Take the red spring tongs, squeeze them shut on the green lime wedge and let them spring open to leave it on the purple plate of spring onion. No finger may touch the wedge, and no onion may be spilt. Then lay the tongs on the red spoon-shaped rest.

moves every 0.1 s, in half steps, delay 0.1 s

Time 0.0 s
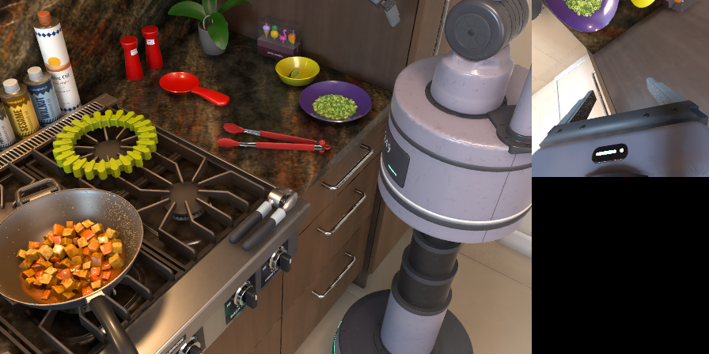C542 R570656583537573557438474574110e578540514

hold
R497502497499500502500
R490510487495504506500
R475524468491510513500
R453538447486516522500
R432548429480522530500
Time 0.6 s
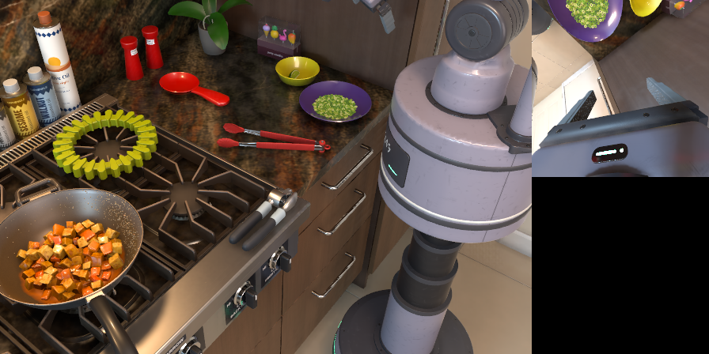C542 R566660578534578552444473578110e577540514

R414554413475528539500
R394552402472532545500
R378544396471536549500
R371536396470538551500
R369524404471538549500
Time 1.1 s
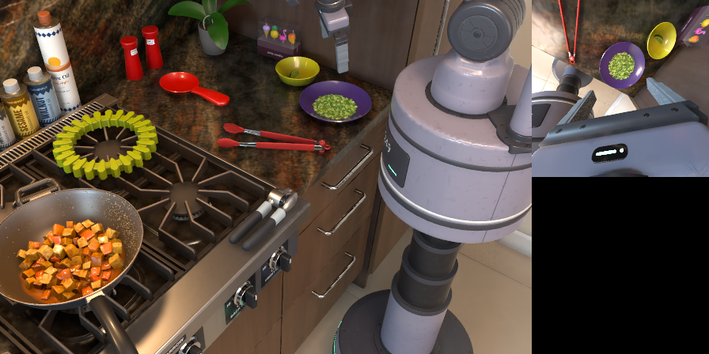C542 R539672552513596526480477595110e571542511

R377512416474536546500
R392504432478532542500
R413498447483526533500
R437496463486520525500
R463498479490512515500
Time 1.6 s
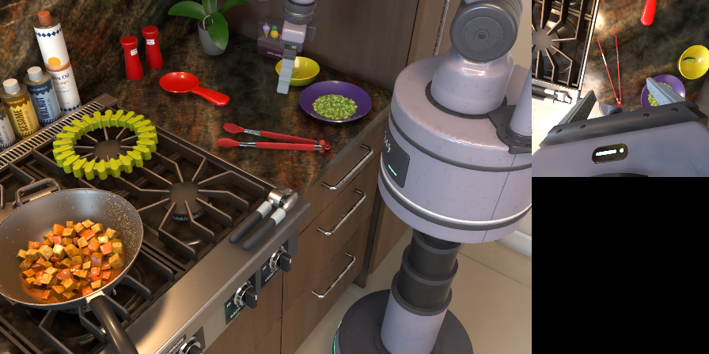C542 R511675533485598510515492599110e565543508

hold
hold
hold
R500504497
R498516499e501514498
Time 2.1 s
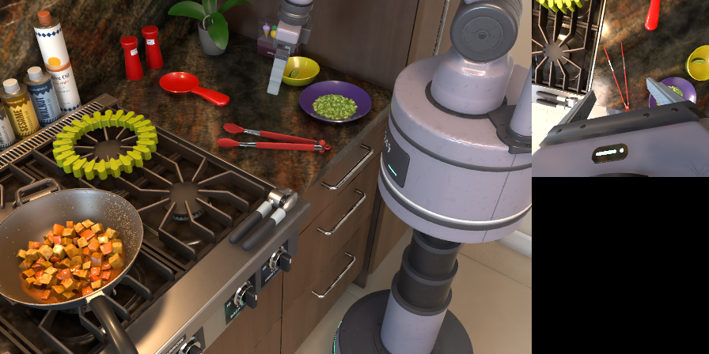C542 R508675531481598507518496598110e565544508

R500530500e504532498
R500544500e503542500
R500552500e495546503
R500550500e495544503
R500544500e500540500
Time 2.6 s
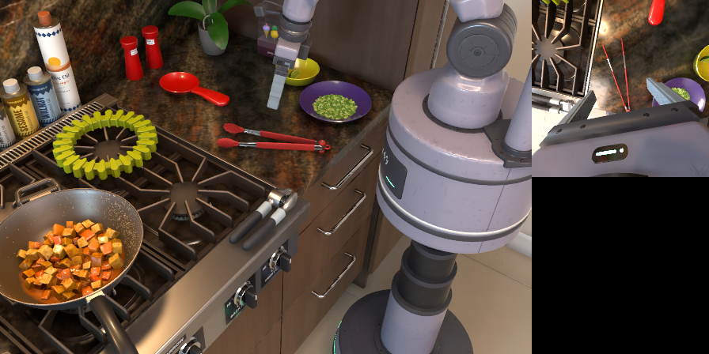C542 R508685531481598507518497598110e564553508

R500540500e501540498
R500540500e501540498
R500538500e504538498
R500526500e510532495
R500510500
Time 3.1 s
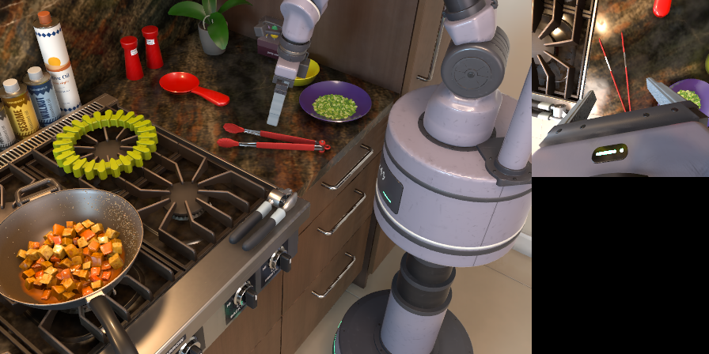C542 R508696531481598507518496598110e564564509

hold
hold
hold
hold
R500520500498500496460
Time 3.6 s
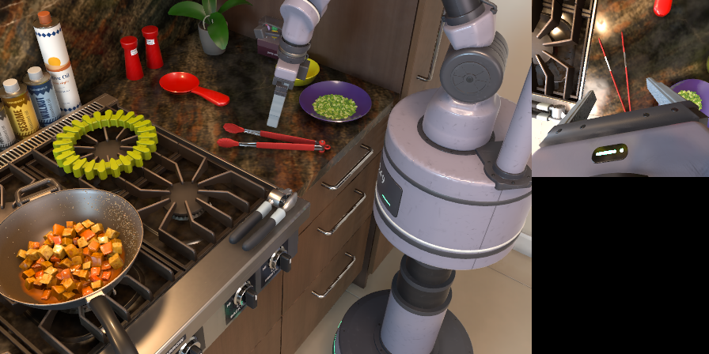C542 R508697531481598507518496598110e565566508

R497542503495500488460
R493560505493500481460
R496566505493500478500
R497554503493500484460
R497538503496500489500
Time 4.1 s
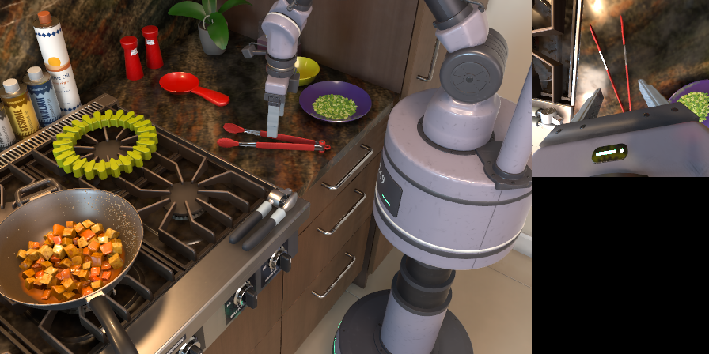C542 R507711532497600501518500598059e550577514

R499520502
hold
R500502500500500500500
hold
hold
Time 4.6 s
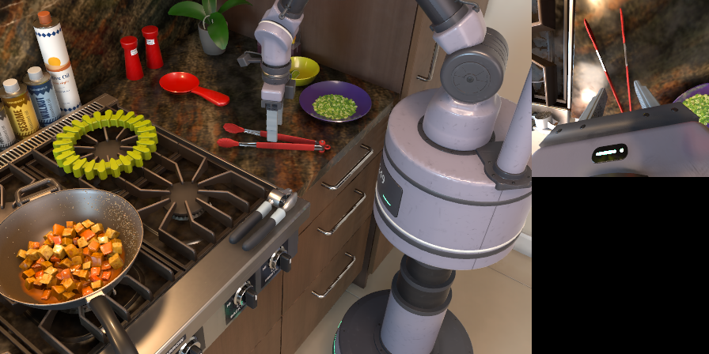C542 R507714532500600500518500598059e548579515

hold
R500512500
R500528500
R498536499
R498536499
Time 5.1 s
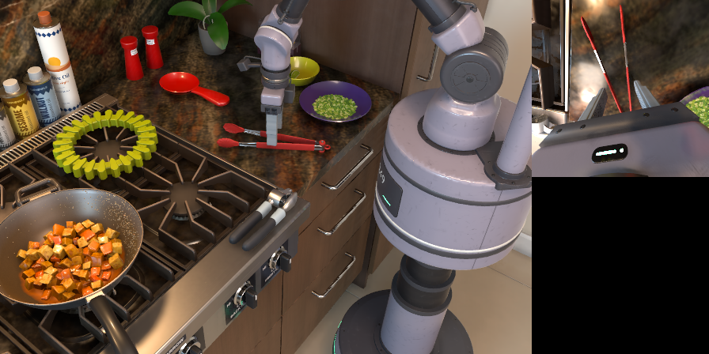C542 R507718533500600500518500598059e546581516

R500530500
R500526500
R500516500
hold
hold
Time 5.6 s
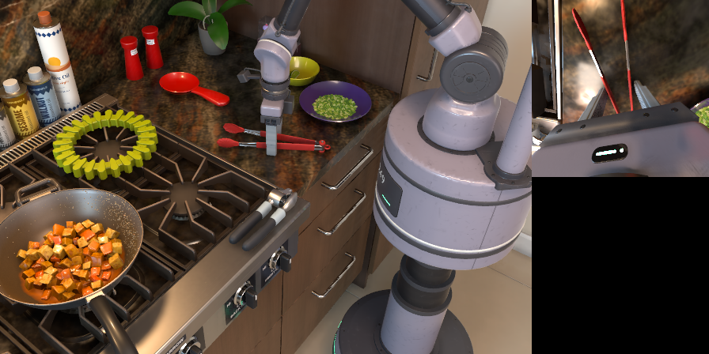C542 R507725532500600500518500598059e542586518

R500500500500500500460
R500500500500500500460
R500500500500500500460
R500500500500500500460
R500500500500500500490
R500500500500500500490
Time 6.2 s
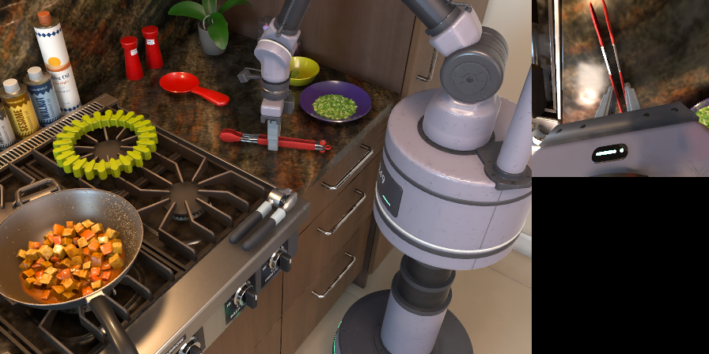C542 R507725532500600500518500598020e542586518

R500500500500500500494
R500500500500500500491
R500500500500500500491
R500500500500500500494
R500500500500500500494
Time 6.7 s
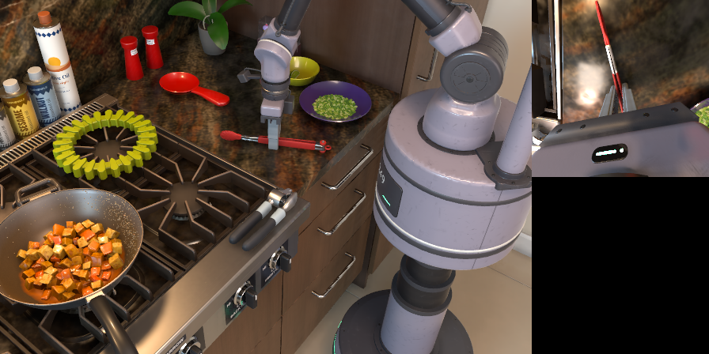C542 R507725532500600500518500598011e542586518

R500500500500500500494
R500500500500500500495
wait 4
R500482500
R500460500
R502440504
R505428512498502499500
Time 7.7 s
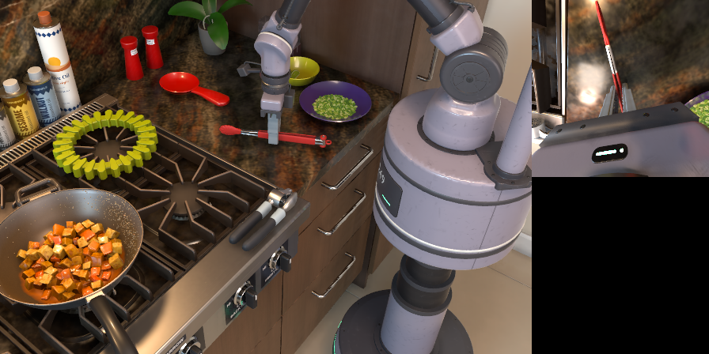C542 R507719532499600500518500598011e544583517

R514428530498506496500
R523434551498508493500
R531450568498510490500
R536464581498514490500
R538472585498514490500
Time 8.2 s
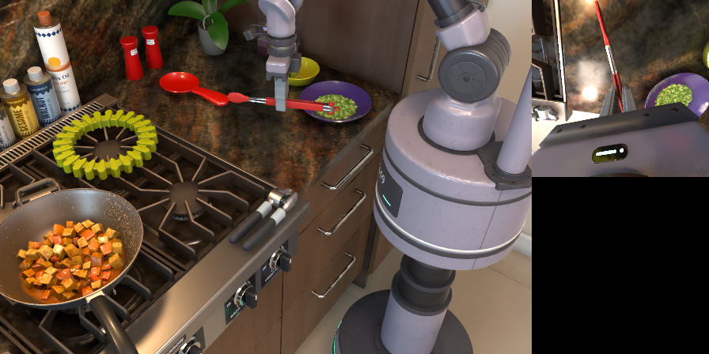C542 R513701547504600497527501596011e557575521

R538474582499514489500
R534478574501512490500
R529482564501510493500
R523486551500508494500
R516490537500506494500
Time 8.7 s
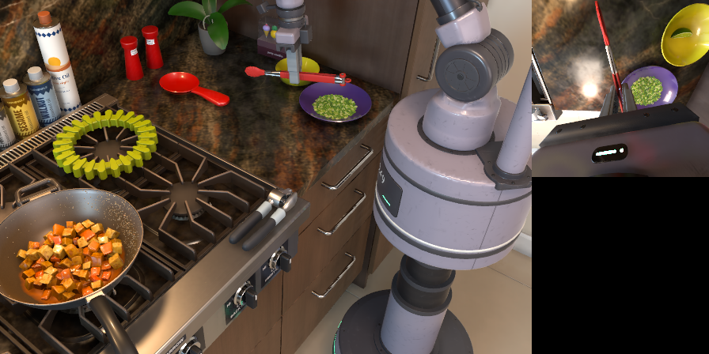C542 R521696565511599495536501593011e560576528

R507494519
hold
hold
hold
R511498512498502496500
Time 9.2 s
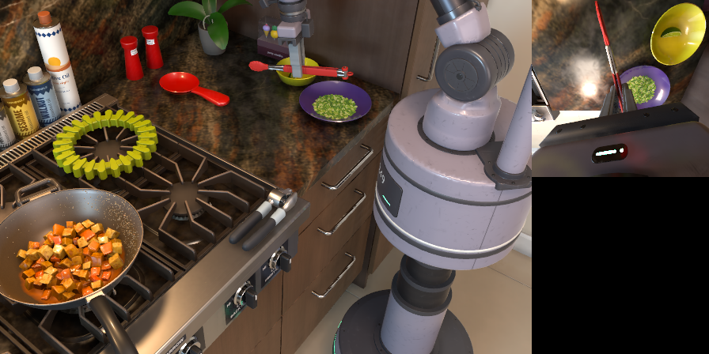C542 R523695568513599495538500593011e560577530

R522494527496502489500
R530490542491504482500
R538488554490504478500
R546488563488504474500
R551486567489504470500
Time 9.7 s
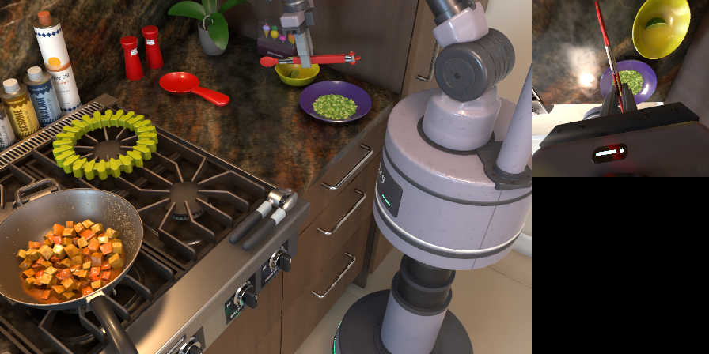C542 R530692578526596487540501591011e559582537

R552486568489506470500
R550486568489506470500
R545492562489504472500
R537500550491502477500
R524514528495502485500
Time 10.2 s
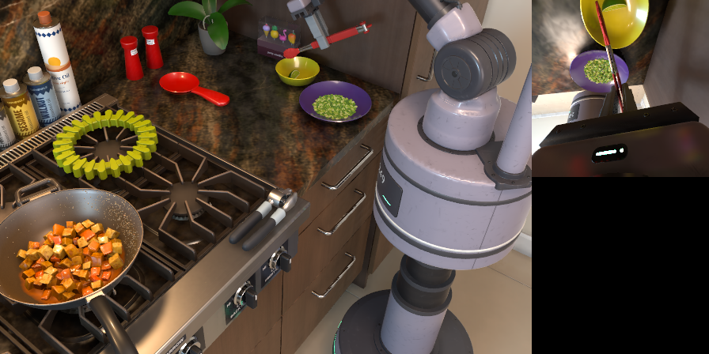C542 R544689597550583474545500589011e555605555

R511524512
R503516503
R500504500500498500514
R500500500
hold
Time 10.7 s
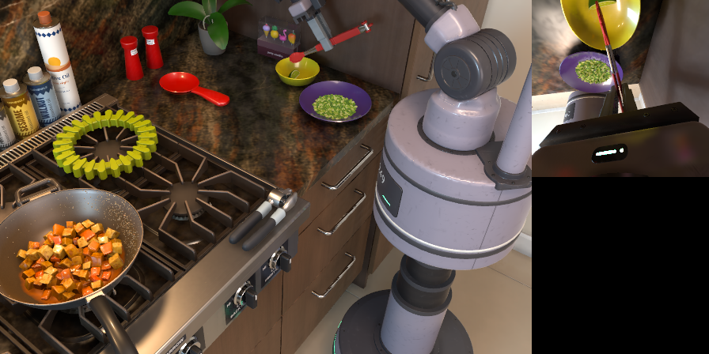C542 R545692599552581473545500589011e555610557

hold
hold
hold
hold
hold
R500510500500502500500
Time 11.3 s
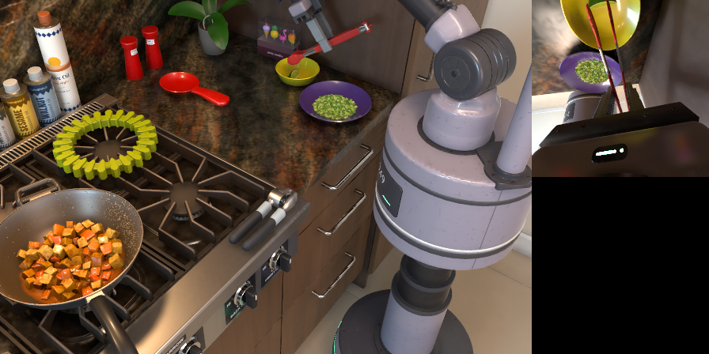C542 R545692599552581474545500589026e555610557

R501518498502504501500
R501520498
R500516497502502501510
R498510499
hold
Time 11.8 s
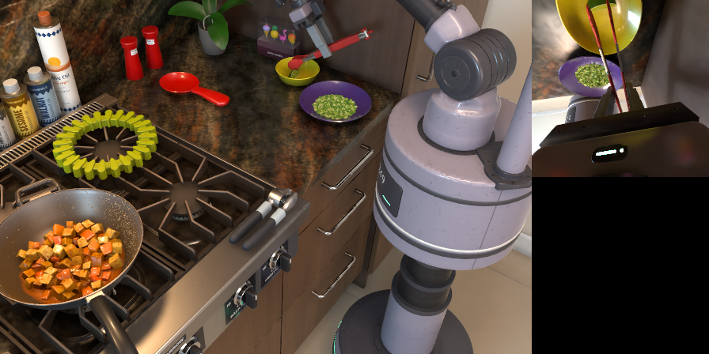C542 R546697598551582473547500588026e555611557

R500500500500500500500
hold
hold
R500500500
R500508500
R500516500
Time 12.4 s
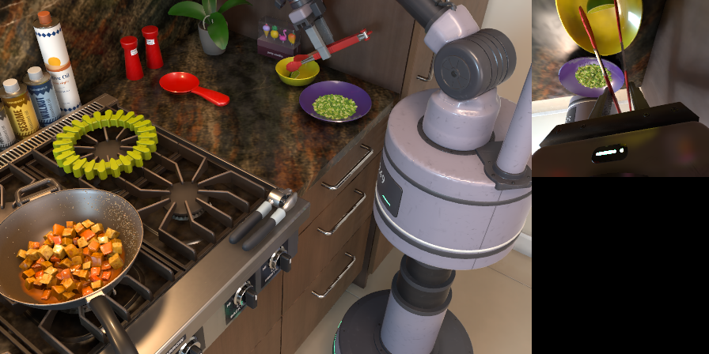C542 R546697598551582473547500588036e555611557

R500514500
hold
hold
hold
R500498500500500500505
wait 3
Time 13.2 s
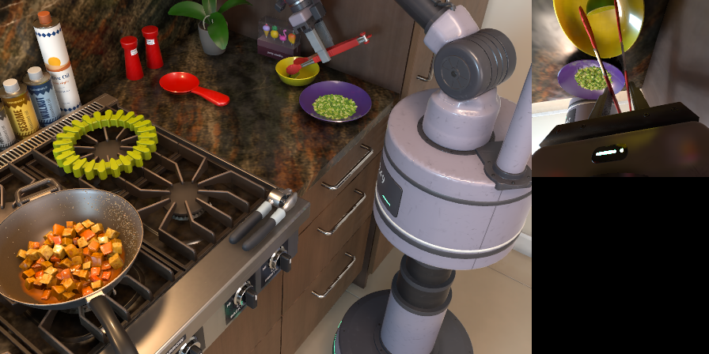C542 R546699598551582473547500588036e554612558

hold
hold
R501504498
R505510497
R507514498
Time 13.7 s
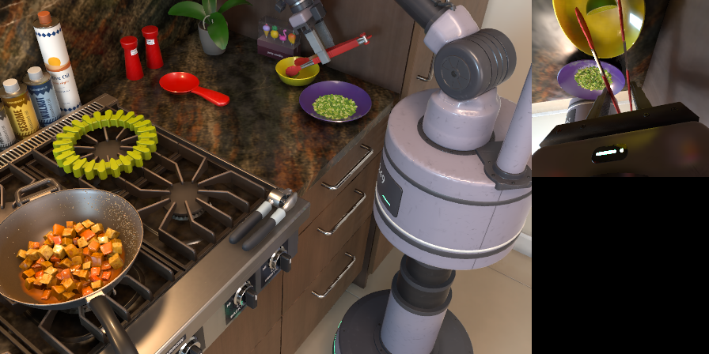C542 R546700598551582473547500588042e554612558

R507512498
R503508497
R501502498
hold
hold
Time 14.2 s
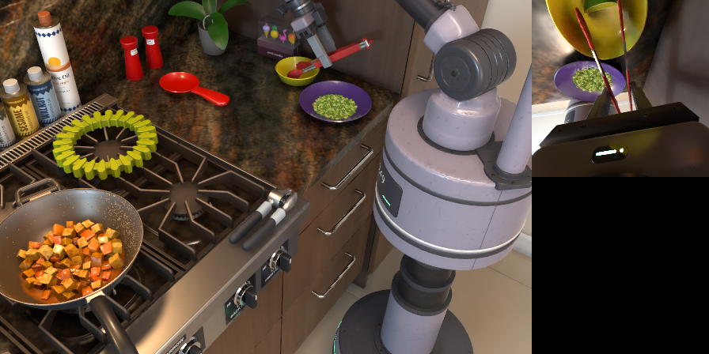C542 R547703597551582473547500588042e555612558

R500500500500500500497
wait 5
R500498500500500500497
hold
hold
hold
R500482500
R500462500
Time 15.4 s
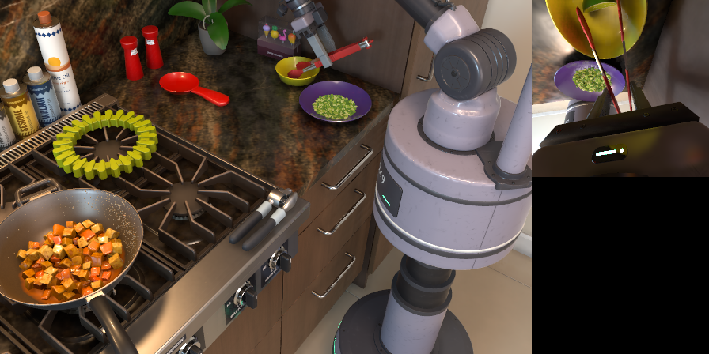C542 R547701597551582473547500588040e555611557

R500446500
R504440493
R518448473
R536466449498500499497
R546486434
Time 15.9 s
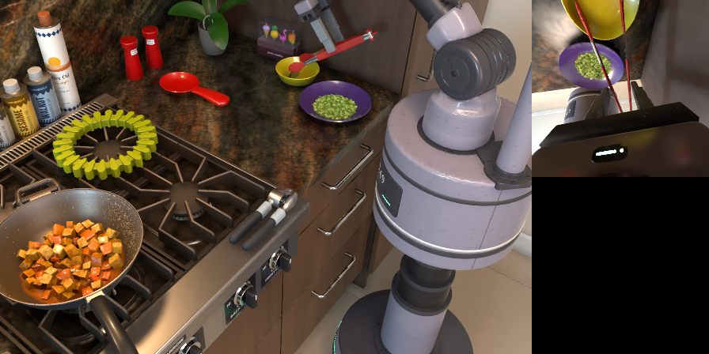C542 R550689593551582474547499588046e557602554

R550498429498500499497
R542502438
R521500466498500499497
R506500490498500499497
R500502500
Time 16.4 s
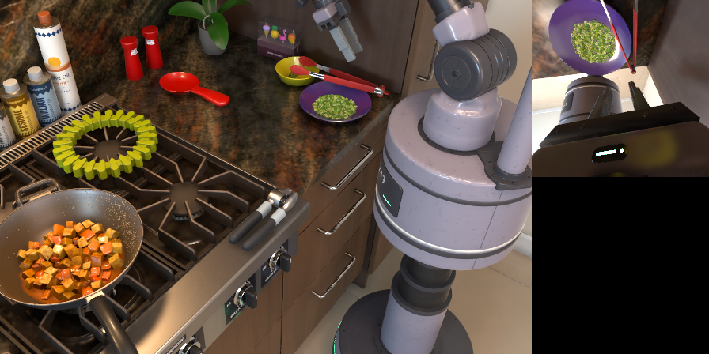C542 R560688580551582474547499588037e563586545

hold
R500500500500500500525
R500504503502500504500
R496510507504500511500
R495518512507498516500
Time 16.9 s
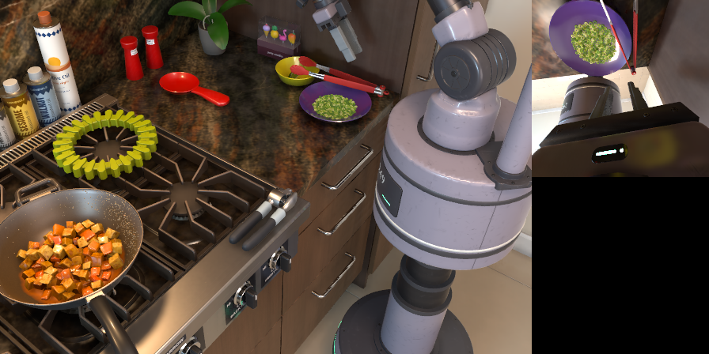C542 R559689580550583474547500588034e563586545

R493524518509498523500
R490528521509498529500
R489530522513498532500
R489530522514498533500
R488530524513498534500
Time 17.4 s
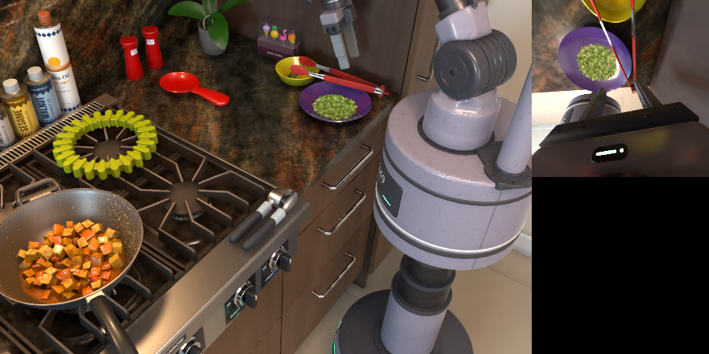C542 R557696585529594482545503589062e569582545

R488530524513498534500
R488530524513498534500
R489526522513498532500
R490524521512498529500
R493518518509500523500
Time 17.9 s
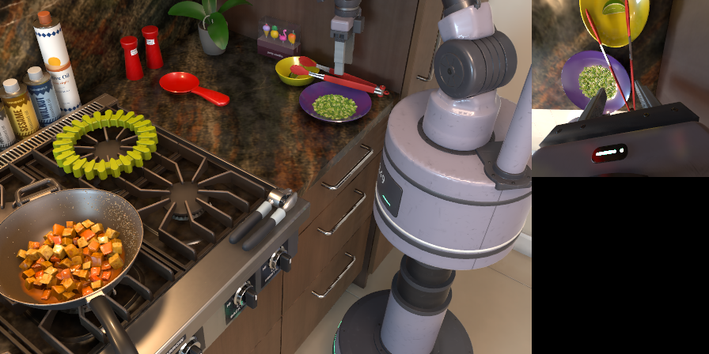C542 R554704591500600493541507591062e577579546

R495512512507500516500
R496508507504498511500
hold
hold
hold
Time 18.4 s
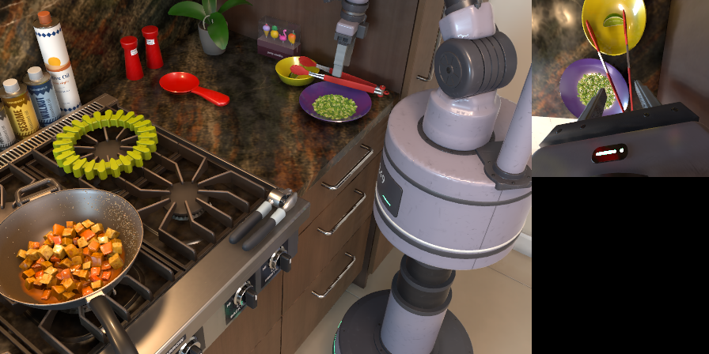C542 R553707594489599496540508591062e580579547

R500512500
R500526500502500501500
R499534502
R500534500
R500528500
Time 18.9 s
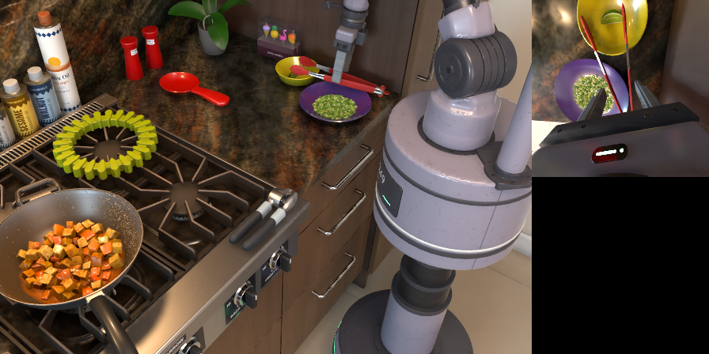C542 R553713594489599497540508591062e579582550

R500524500
R500514500
hold
hold
R500500500502500501497
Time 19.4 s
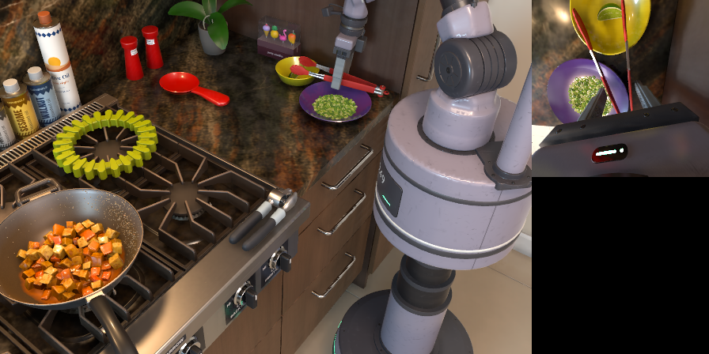C542 R553717594489599497540507591062e578585552

hold
hold
hold
R500500500498500499497
hold
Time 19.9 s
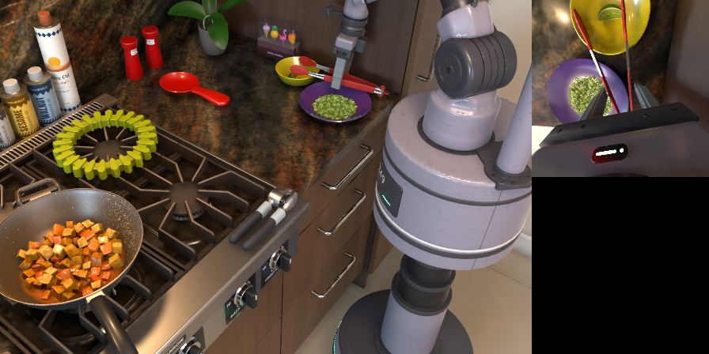C542 R553717594488599497540507592056e578585552

R500500500500500500497
hold
R500500500500500500497
hold
R500500500500500500497
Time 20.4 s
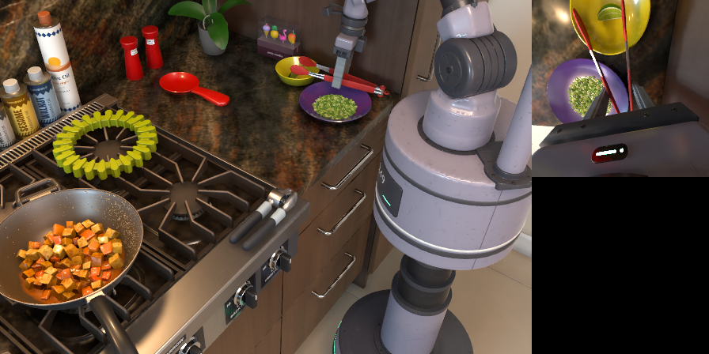C542 R553717594489599497540507592050e578585552

hold
R500500500500500500497
hold
R500500500500500500497
hold
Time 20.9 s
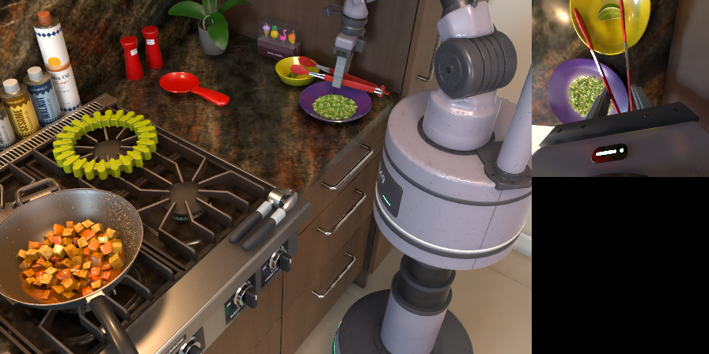C542 R553717594488599497540507592042e578585552

R500500500500500500497
hold
R499500502500500500497
hold
R500500500500500500497
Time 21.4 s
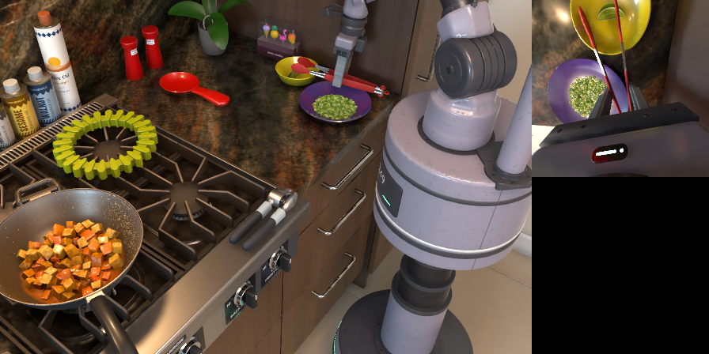C542 R553717594488599497540508592037e578585552

hold
R502500501500500500497
hold
hold
R500500500
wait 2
R500496500
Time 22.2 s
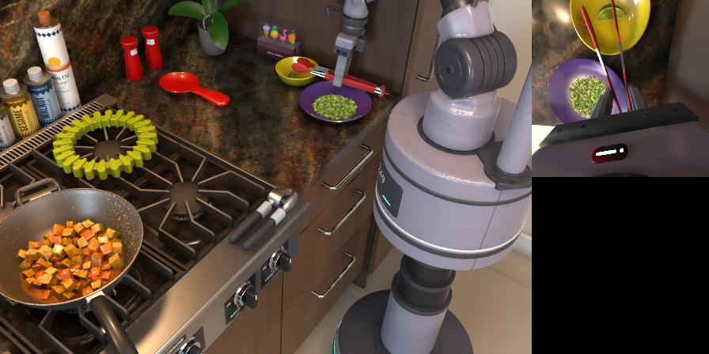C542 R553717594488599497540508592033e578585552

R500492500
R500492500
R500494500
R500496500
hold
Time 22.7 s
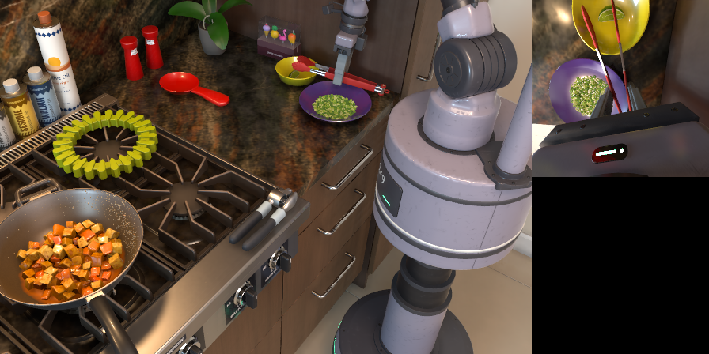C542 R553715594488599497540508592033e579584551

R500498500500500500490
R500498500500500500490
R500498500500500500490
hold
R500500500
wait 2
R500498500502500501490
